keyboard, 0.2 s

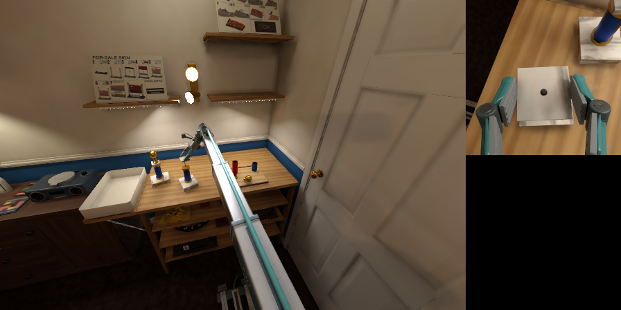R -328 541 902, -59 71 -38, -54 0 84, 55. Camera 783, 0 50 86, 100 0 0

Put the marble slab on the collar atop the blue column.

> a1 f4 x10
